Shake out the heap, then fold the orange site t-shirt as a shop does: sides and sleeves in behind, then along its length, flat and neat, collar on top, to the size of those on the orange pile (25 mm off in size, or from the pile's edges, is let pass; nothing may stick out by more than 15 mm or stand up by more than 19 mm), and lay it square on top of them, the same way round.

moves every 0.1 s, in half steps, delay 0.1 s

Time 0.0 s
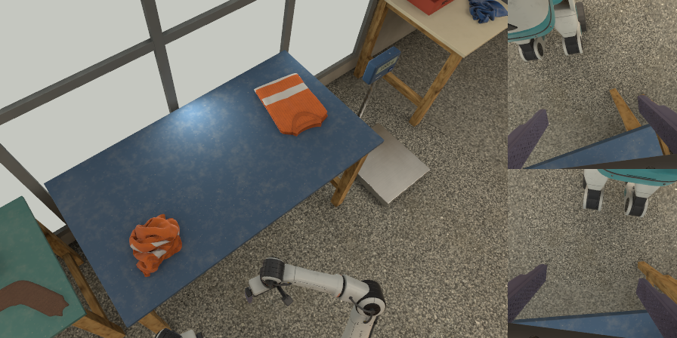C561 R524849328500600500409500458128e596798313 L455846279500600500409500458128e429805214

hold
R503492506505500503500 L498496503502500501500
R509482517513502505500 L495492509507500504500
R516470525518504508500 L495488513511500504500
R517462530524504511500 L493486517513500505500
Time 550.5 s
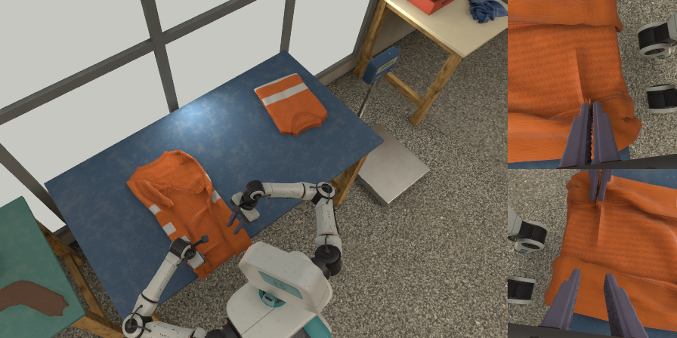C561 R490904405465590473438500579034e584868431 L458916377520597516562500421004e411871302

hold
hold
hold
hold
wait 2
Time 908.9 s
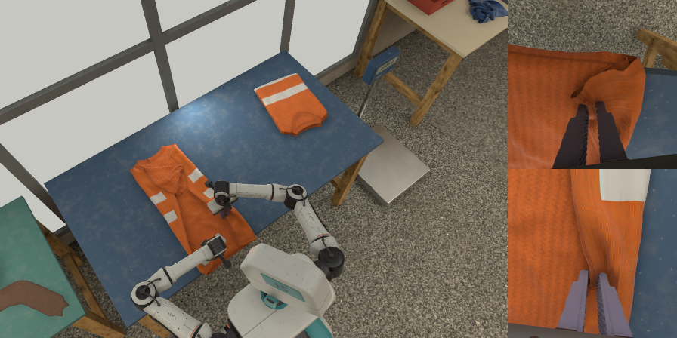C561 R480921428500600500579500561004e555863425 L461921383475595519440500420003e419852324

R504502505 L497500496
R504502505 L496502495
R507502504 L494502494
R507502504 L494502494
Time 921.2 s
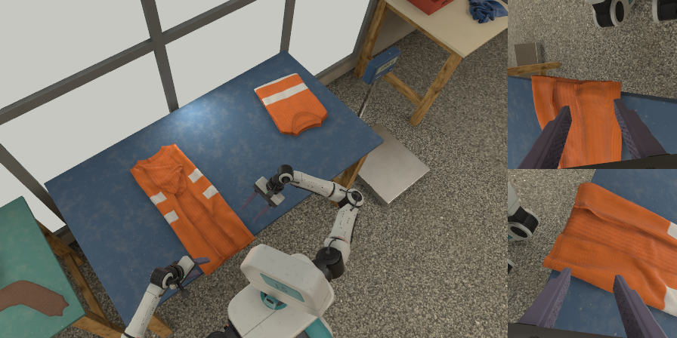C561 R508895419446579470426473561064e614866422 L461900363545580539443560443064e409857266

R520500493514474519503 L489498487505500491503
R520498493514474519500 L491498488507502492500
R520500493514474519503 L491498488507502492503
R520500493513476519500 L491496488507502492500
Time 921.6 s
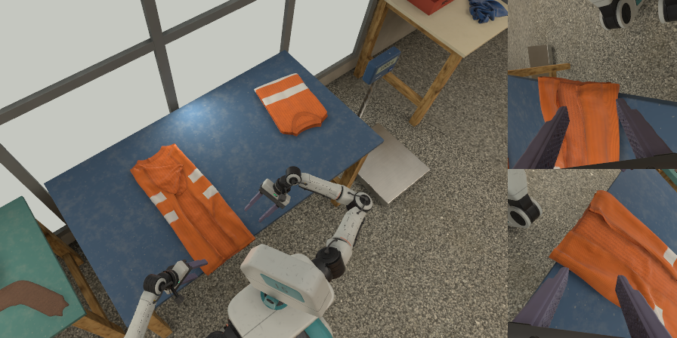C561 R513895418441574467421455542070e622865418 L459900361550575542447566446070e411856259

R518500492513476519503 L492496486506500494503
R517502491513476519500 L493498487504500493500
R517502491513476519503 L493498487505502491503
R518502489513478519500 L491498488507502492500
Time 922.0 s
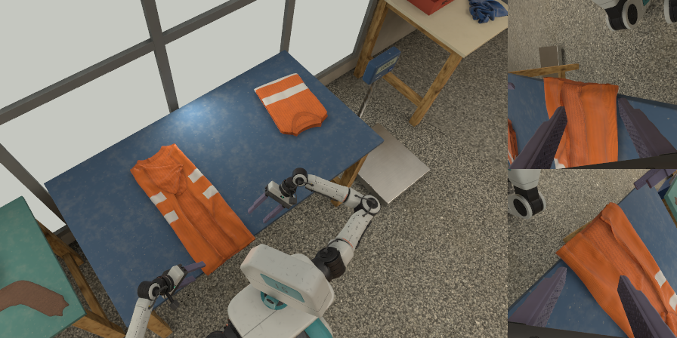C561 R517895416437568463423441523076e628863414 L457899358555570545450571450076e413855253

R518502489514478517503 L491498488506500494503
R517502491512478516500 L492498489504500493500
R517504491512480516500 L491498491504502493500
R516504493512480516500 L494498490506502494500
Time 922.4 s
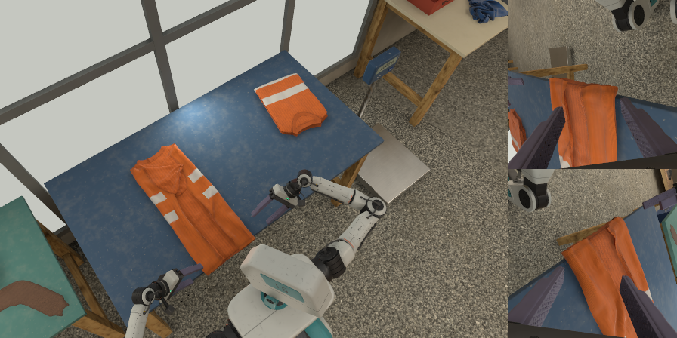C561 R520896414435564459429430504079e633861411 L455899355559566547454575453079e415854248

R515504490510480515505 L494498490505500496505
R513504489509482512500 L494498490503500495500
R514504492511482513500 L492498489503502495500
R512504491511482513500 L492500489505502496500
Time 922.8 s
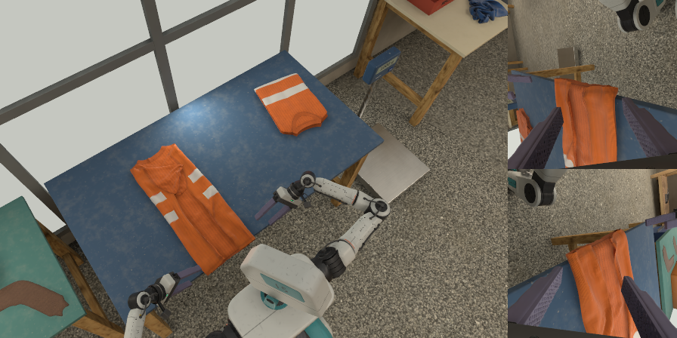C561 R524897412434560455437423488084e635859409 L454898353562562549457578456084e416853245

R512504491509484512504 L495500493505502496504
R512504491508486511500 L495498493503500495500
R511504492508486511500 L496498491503500495500
R509504491506486510500 L495498493503500495500
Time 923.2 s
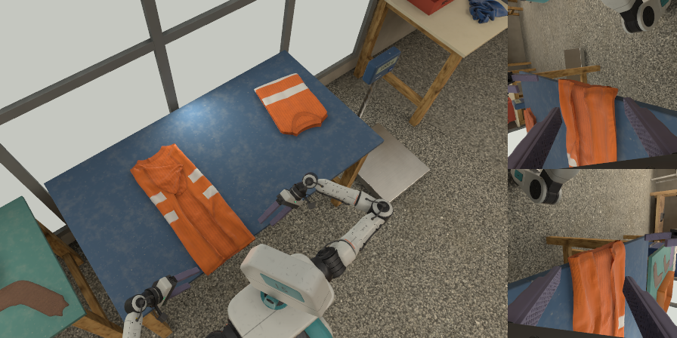C561 R526897410434557451447419476088e637857407 L453898351564558551459581459088e418852243

R508504493505488507500 L494500494502500497500
R505504496504494505500 L497500496
hold
hold
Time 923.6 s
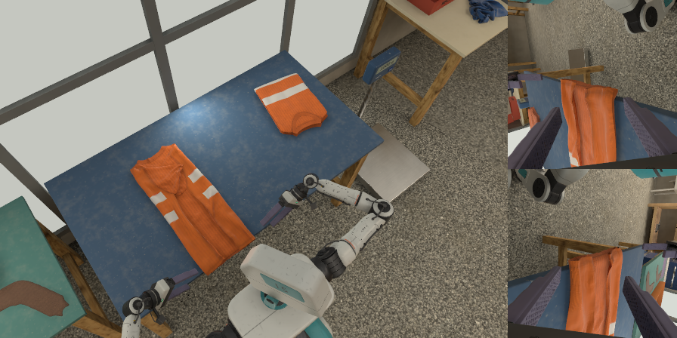C561 R527898409434556450452417471088e637856407 L452898350565556551461582459088e418851242

hold
R498502499 L502502501
R497504496 L504506500503500499500
R498508495 L506510501
R498510495 L506510501
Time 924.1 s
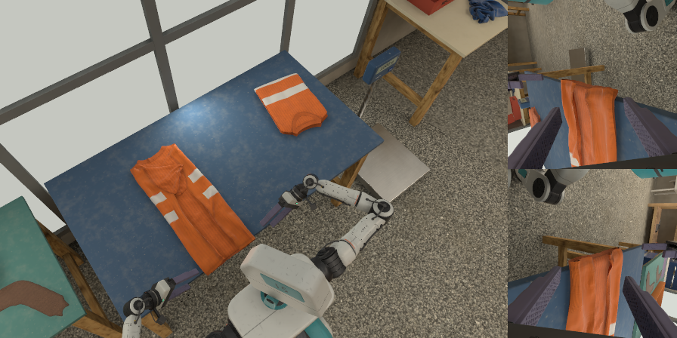C561 R527899408435556449451417471088e637857407 L453899350565556552461583460088e418851242

R498510495 L506510501
R497510494499500502500 L504510500
R497510496 L504510500
R497510496 L506510501
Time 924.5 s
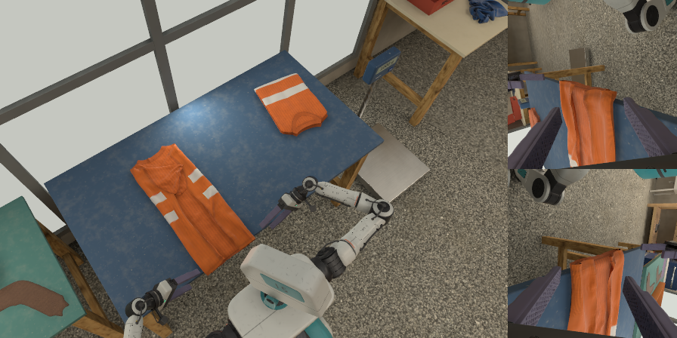C561 R526901407434555449452417472088e637857407 L454901351565555552461583460088e418852242

R497510496 L505510503
R497510494 L505510503
R497510494 L505508503503500499500
R498508495 L506508501
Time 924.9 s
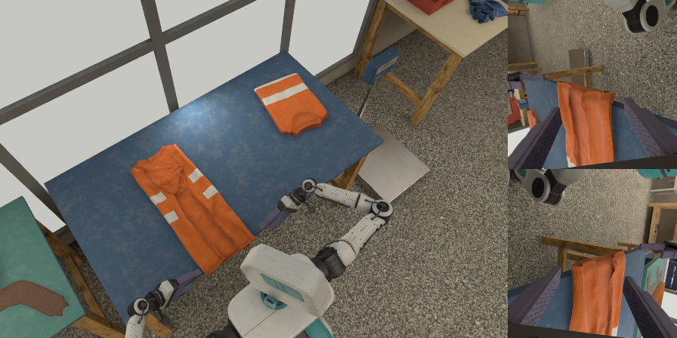C561 R526903406434555449452417472088e637858407 L455903351565555552461583461088e418852242

R498508495499502502500 L504510500
R497510496 L503510502
R496510495 L505510503
R496510495 L506510501
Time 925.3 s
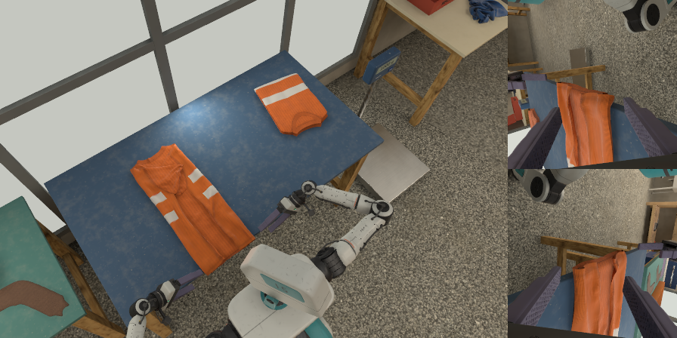C561 R525905405433555450452416472088e637858407 L456905352565555552461584461088e417853243

R498508495 L506510501501498498500
R498508495 L505510503
R496510495499500502500 L505510503
R496510495 L505510503
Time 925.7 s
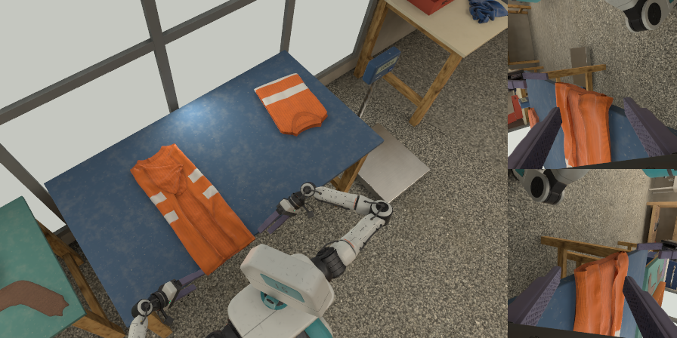C561 R524907403433554449453416473088e637859407 L458908352565554553462584461088e417854243

R497510498 L503508502502500501500
R497510496 L503508502
R496510495502502501500 L504510500
R496510495 L506510501501500498500
